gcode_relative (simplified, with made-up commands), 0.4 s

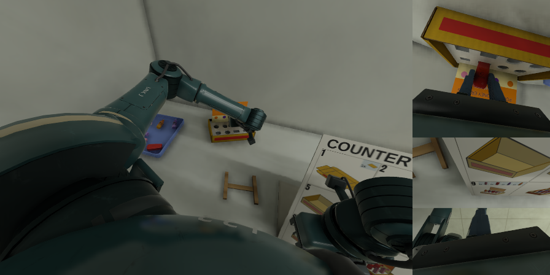R 269 -68 91, -1 0 -100, 54 -84 0, 0. L 580 306 66, 53 59 -60, -75 67 -1, 30. Base. Head 42 44. Camera 91 55 462, 54 48 -69, 67 -74 0

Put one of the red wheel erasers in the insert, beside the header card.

T1 G91 G1 X0.0 Y0.0 Z0.0 A0.0 B0.0 C0.0 S0.3
T2 G91 G1 X-1.5 Y-0.8 Z-3.3 A0.6 B-1.8 C-0.3 S18.3
